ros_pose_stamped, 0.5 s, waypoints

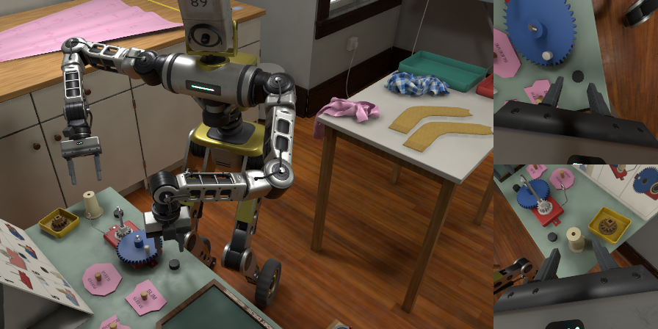R 384 -272 101, 53 43 -73, 63 -77 0, 62. L 511 93 72, -1 -5 -100, -61 79 -3, 46. Base. Camera 1176 589 931, -74 -31 -59, -39 92 0
right_pose: {position: {x: 0.3840, y: -0.2724, z: 0.1012}, orientation: {x: -0.877, y: -0.314, z: -0.344, w: 0.122}}
right_gripper: {position: 0.0619}
left_pose: {position: {x: 0.5109, y: 0.0927, z: 0.0725}, orientation: {x: 0.324, y: -0.946, z: 0.021, w: 0.013}}
left_gripper: {position: 0.0459}
base: {forward: 0.0000, left: 0.0000, turn_left: 0.000}

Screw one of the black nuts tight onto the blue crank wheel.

left_pose: {position: {x: 0.5091, y: 0.0977, z: 0.0164}, orientation: {x: 0.302, y: -0.953, z: 0.003, w: 0.001}}
